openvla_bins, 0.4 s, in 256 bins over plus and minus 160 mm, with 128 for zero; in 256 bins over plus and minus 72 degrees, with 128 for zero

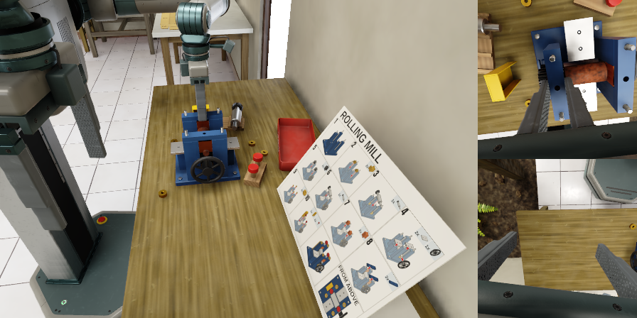R -219 29 425, 0 78 62, 2 -62 78, 128. L -107 -132 909, 0 79 62, 16 61 -78, 24. Base. Camera 1424, 0 -79 -62

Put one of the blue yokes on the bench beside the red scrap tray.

128 128 128 128 128 128 255 128 120 122 128 128 128 29 128 128 128
